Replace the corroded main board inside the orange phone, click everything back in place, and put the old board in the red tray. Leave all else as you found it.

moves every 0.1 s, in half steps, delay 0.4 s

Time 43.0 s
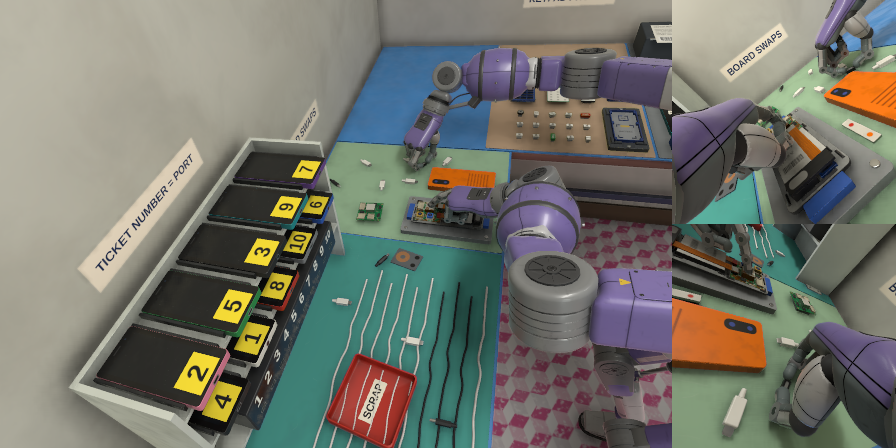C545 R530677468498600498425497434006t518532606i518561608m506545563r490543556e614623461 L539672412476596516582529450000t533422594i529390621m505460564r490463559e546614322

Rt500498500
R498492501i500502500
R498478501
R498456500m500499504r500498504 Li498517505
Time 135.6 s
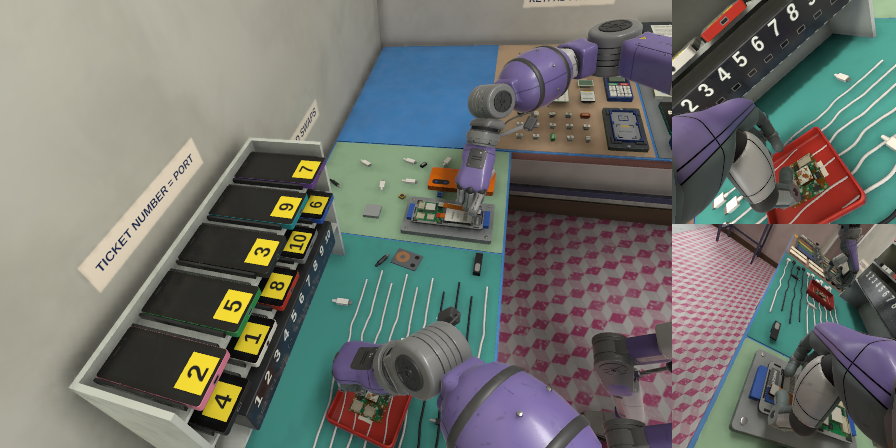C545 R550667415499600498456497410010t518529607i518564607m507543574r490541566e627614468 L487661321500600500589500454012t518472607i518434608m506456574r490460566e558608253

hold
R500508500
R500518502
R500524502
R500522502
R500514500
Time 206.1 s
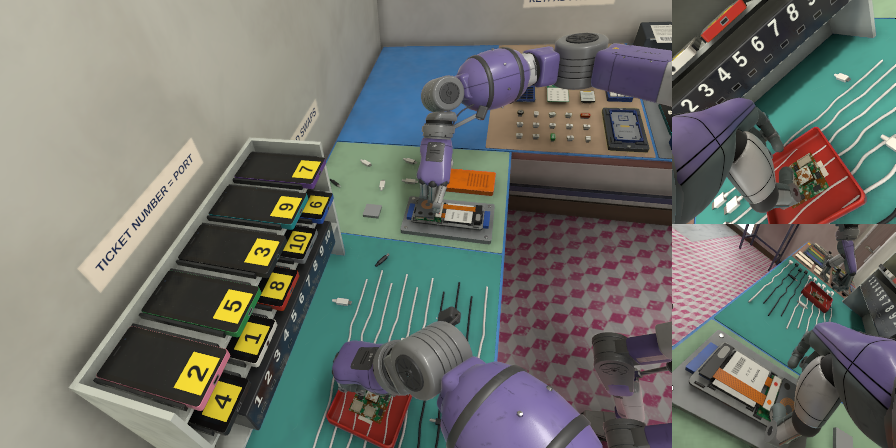C545 R531662420500600500469500405031t516515609i516579609m506543570r490541561e607614460 L487661321500600500589500454012t518472607i518434608m506456574r490460566e558608253

Rt501500501i500501502m500500501
Rt501496508i501507510m499500512
Rt503487514i502517515m498512533
Rt499479513i504522511m499541546
Rt499480507i507516504m501554536
Rm502547515
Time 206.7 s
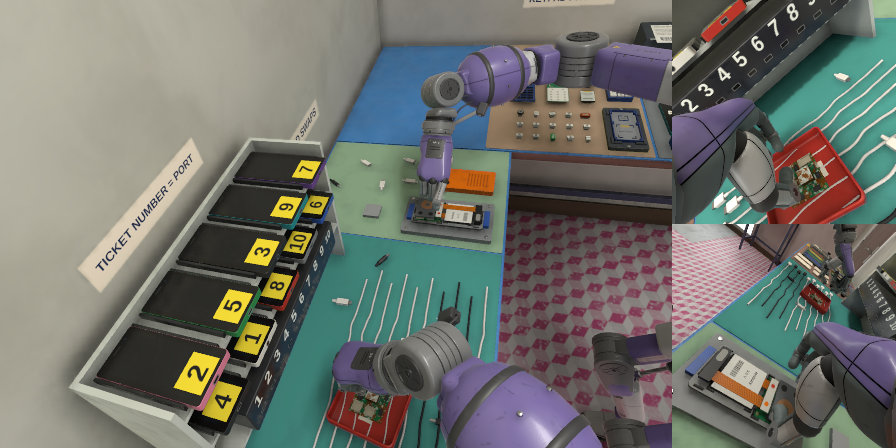C545 R531660420500600500469500405032t515514608i516579609m506544574r490541566e607613460 L487661321500600500589500454012t518472607i518434608m506456574r490460566e558608253

Rt499494499i504502500m501526501
Rm500511499
hold
Rm500501500
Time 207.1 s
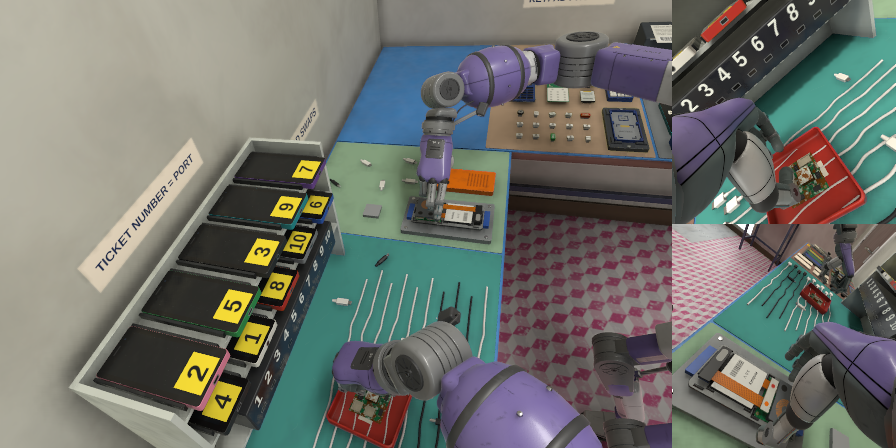C545 R531660420500600500469500405083t516493624i520603624m505580624r490541566e607613460 L487661321500600500589500454012t518472607i518434608m506456574r490460566e558608253

hold
R503500503t500509501i500491501m500496500e503494503
R510500517t500510501m500495500e512490509
R524500537t500507501m500495500
R542500564m500495500
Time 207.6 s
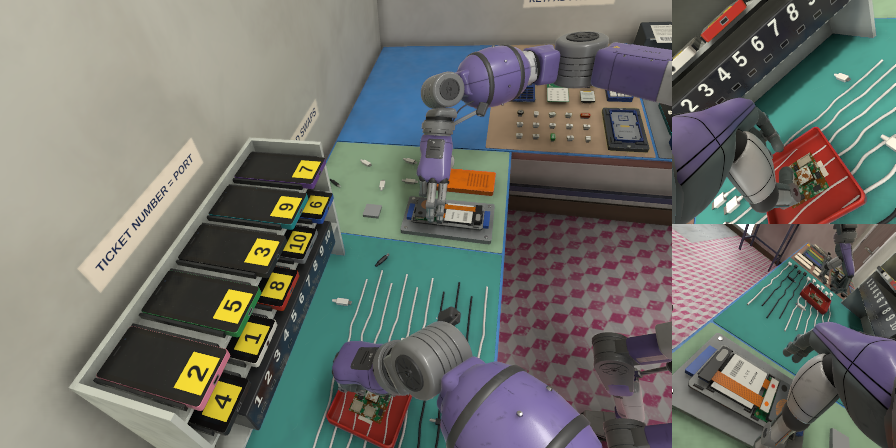C545 R531660420500600500469500405096t515487623i524605624m506607625r490541566e607613460 L487661321500600500589500454012t518472607i518434608m506456574r490460566e558608253

R554498582m500495500
R559498591
R558502589500498500500
R546508571
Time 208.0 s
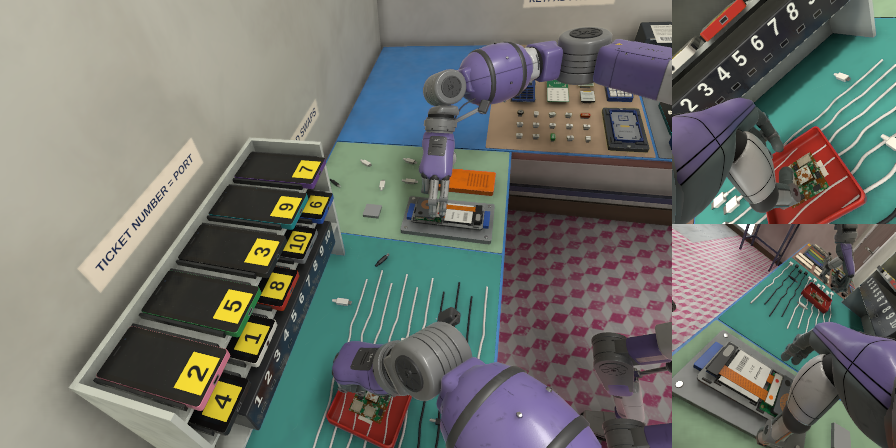C545 R534661424500600500469500405088t515497624i524597625m506602625r490541566e610612462 L487662321500600500589500454012t518472607i518434608m506456574r490460566e558608253

R529516547
R515526524500500498500e510498502
R504528507
R500518502
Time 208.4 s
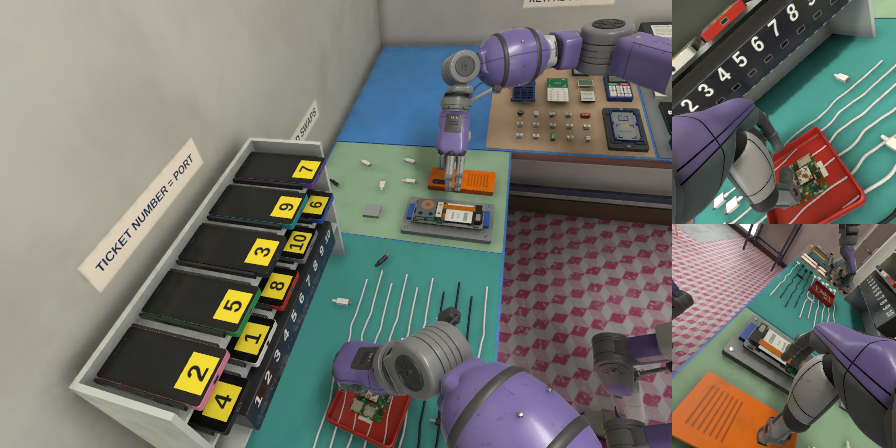C545 R545660441499600500469500405085t515497624i524596625m506597625r490541566e623612467 L487661321500600500589500454012t518472607i518434608m506456574r490460566e558608253

R500508500
hold
hold
R500512500500502500500
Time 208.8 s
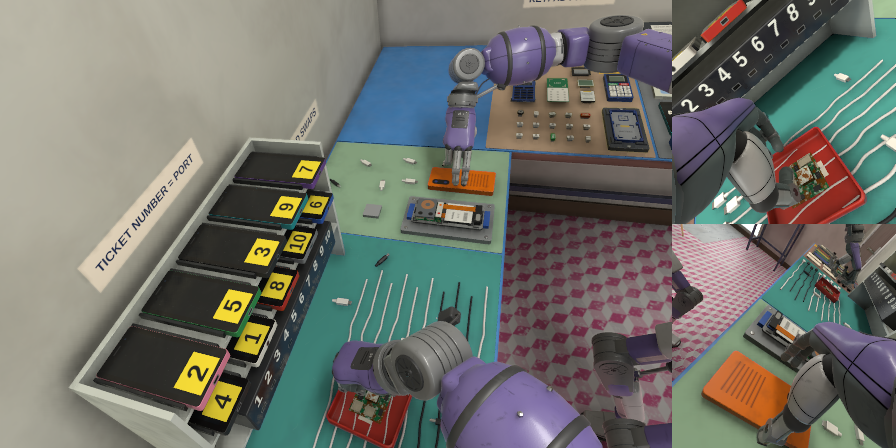C545 R549665448500600500469500405085t515497624i524596625m506597625r490541566e626612468 L487661321500600500589500454012t518472607i518434608m506456574r490460566e558608253

R502524500
R502530500500502500500
R500528502
R500524500
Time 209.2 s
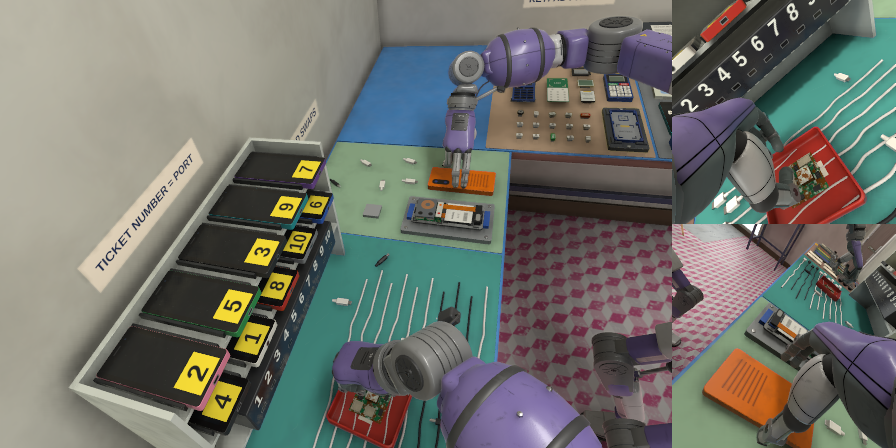C545 R549666448500600500469500405085t515497624i524596625m506597625r490541566e626612468 L487661321500600500589500454012t518472607i518434608m506456574r490460566e558608253

R500518500
hold
hold
hold
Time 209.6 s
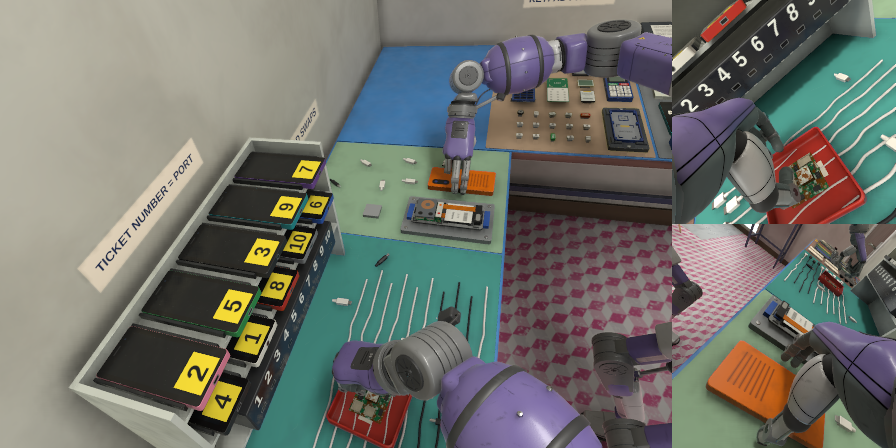C545 R550672448500600500468500405085t515497624i524596625m506597625r490541566e626614468 L487661321500600500589500454012t518472607i518434608m506456574r490460566e558608253

R500502500t500505500i500493500m500495500
hold
Rt500505500i500493500m500495500
Rt500505500i500493500m500495500
Rt500505500i500493500m500495500
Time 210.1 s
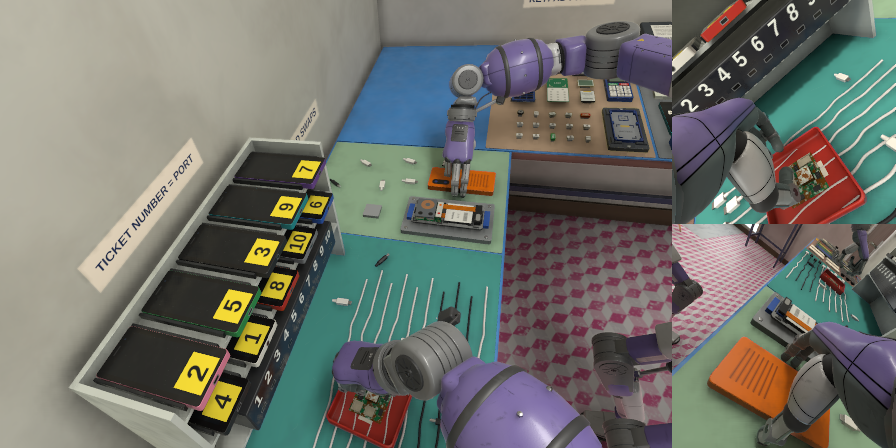C545 R550673448500600500468500405084t515497624i524596625m506597625r490541566e626615468 L487661321500600500589500454012t518472607i518434608m506456574r490460566e558608253

Rt500501500i500499500m500495500
Rm500495500
Rm500495500
Rt500508501i499495501m500497500
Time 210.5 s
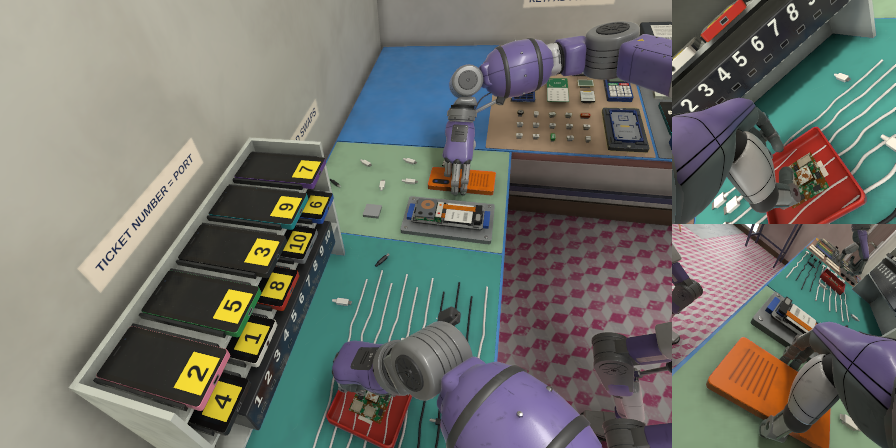C545 R550673448500600500468500405070t515503624i524587625m506590625r490541566e626615468 L487661321500600500589500454012t518472607i518434608m506456574r490460566e558608253

Rt501526499i499487500m500490499r500500498
R500502500t502541493i499480498m500483496r500500497
Rt503545490i498477497m500479495r500500497
Rt503545490i498476497m500478495r500500497
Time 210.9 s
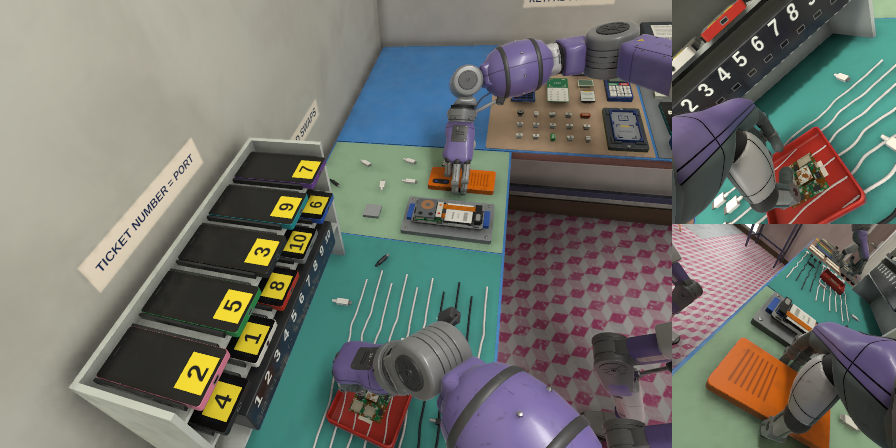C545 R550673448500600500468500405069t515502624i524587625m506586625r490541566e626615468 L487661321500600500589500454012t518472607i518434608m506456574r490460566e558608253

Rt503544490r500500497
hold
Rr500501497
hold
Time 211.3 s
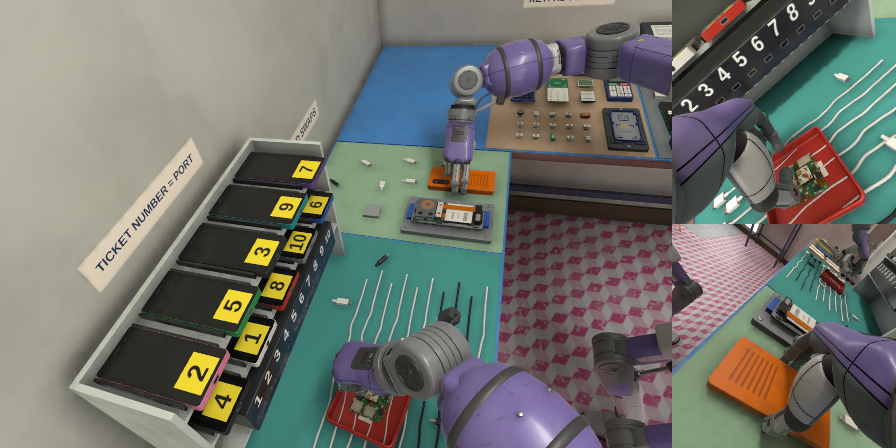C545 R550673448500600500468500405064t515506625i524586625m506586625r490541563e626615468 L487661321500600500589500454012t518472607i518434608m506456574r490460566e558608253

hold
Rr500501498
hold
hold
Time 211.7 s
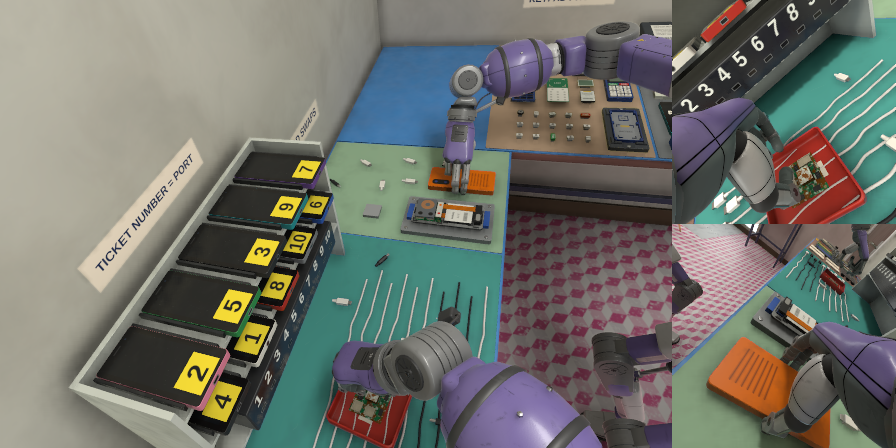C545 R550673448500600500468500405064t515506625i524586626m506586625r490541559e626615468 L487661321500600500589500454012t518472607i518434608m506456574r490460566e558608253

R500490500
R500478500
R500456500
R499442496
R491442485
R485458469
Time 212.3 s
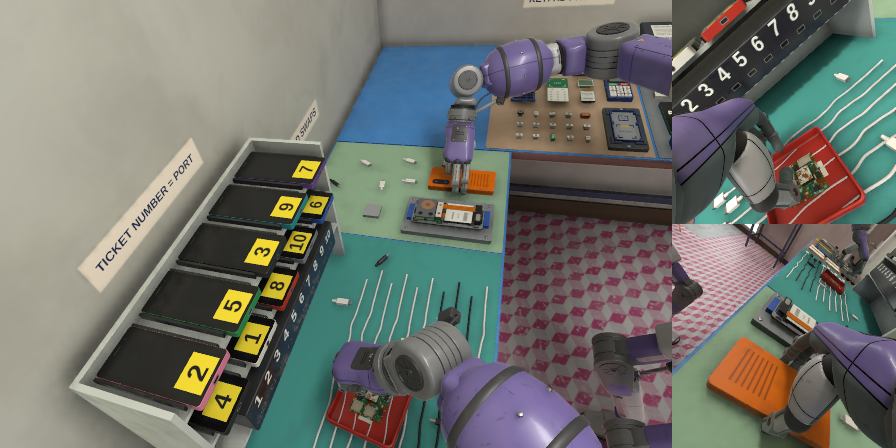C545 R550673448500600500468500405064t515506625i524585626m506586625r490542557e626615468 L487661321500600500589500454012t518472607i518434608m506456574r490460566e558608253

R473474442e477492494
R462490420e464498489
R456498404500498500500e449502483
R457500402e445504480
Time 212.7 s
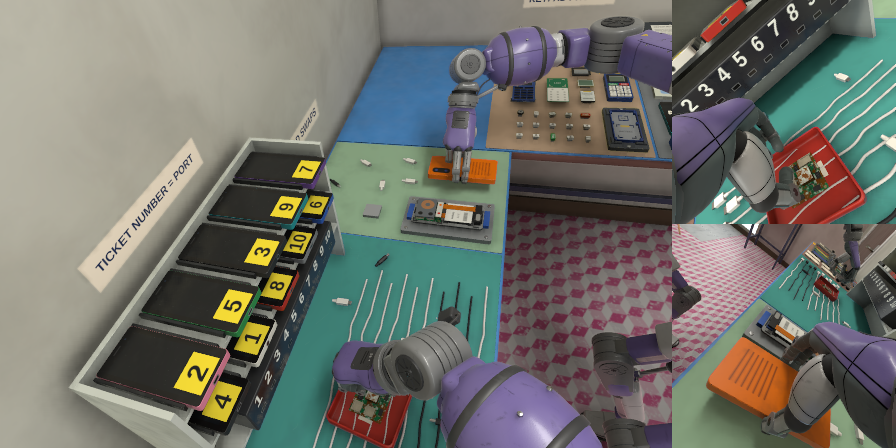C545 R549663447500600500468500405064t515506625i524585626m506586625r490542557e626612468 L487661321500600500589500454012t518472607i518434608m506456574r490460566e558608253

R463502418
R474506440
R485514469
R493522486
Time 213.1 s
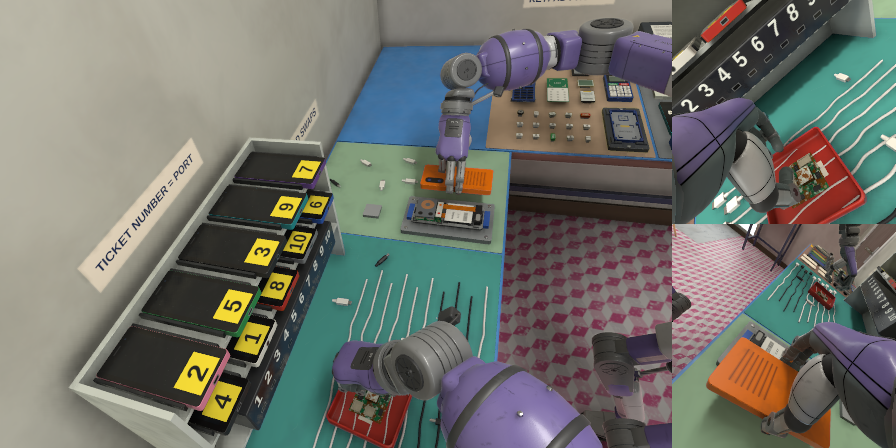C545 R542660432500600500469500405064t515506625i524585626m506586625r490542557e619611466 L487661321500600500589500454012t518472607i518434608m506456574r490460566e558608253

R497518497
hold
R500500500
hold
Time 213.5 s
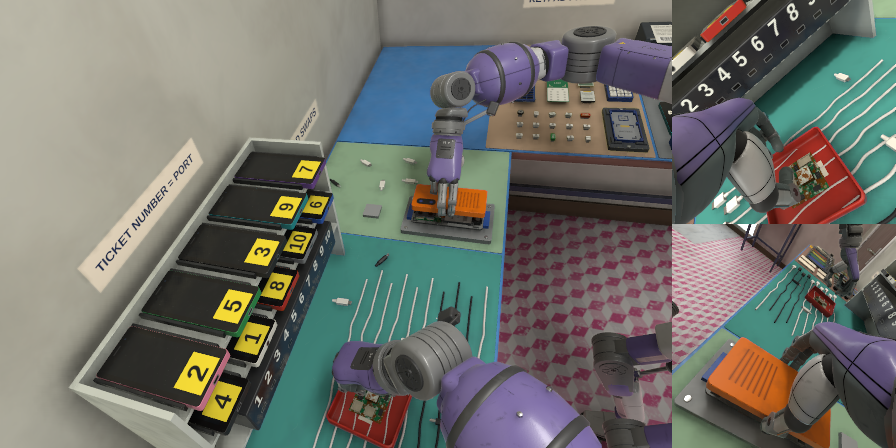C545 R536661419500600500469500405064t515506625i524585626m506586625r490542557e611613462 L487661321500600500589500454012t518472607i518434608m506456574r490460566e558608253

R502502500
R500506500
R500510500
R500512500
R500512500
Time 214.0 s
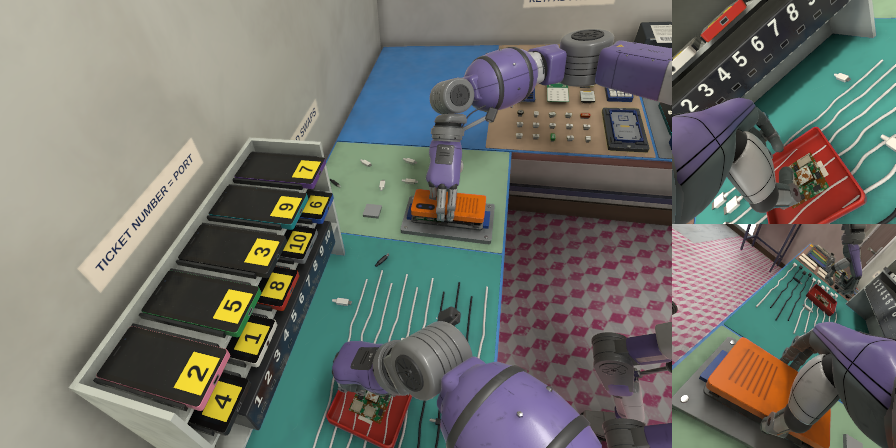C545 R536663418500600500469500405064t515506625i524585626m506586625r490542557e611614462 L487661321500600500589500454012t518472607i518434608m506456574r490460566e558608253

R500512500
R500512500
R500512500
R500512500
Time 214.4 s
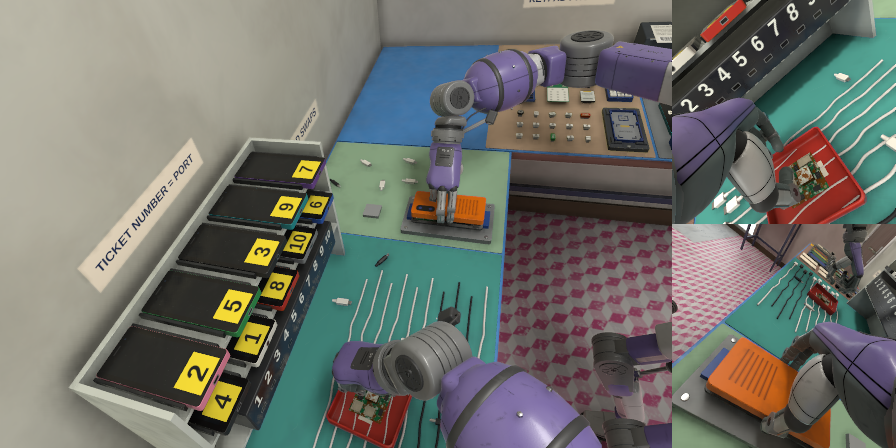C545 R536665418500600500469500405064t515506625i524585626m506586625r490542557e611615462 L487661321500600500589500454012t518472607i518434608m506456574r490460566e558608253

R500512500t504544490m499478495r500501499
R502516500
R502522500
R501526502
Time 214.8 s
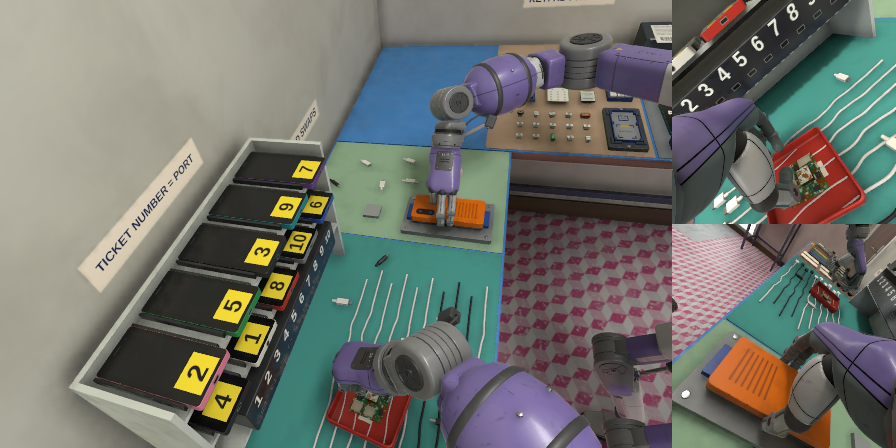C545 R536667418500600500469500405064t515506625i524586626m506586625r490542557e611616462 L487661321500600500589500454012t518472607i518434608m506456574r490460566e558608253

hold
hold
hold
R503528503
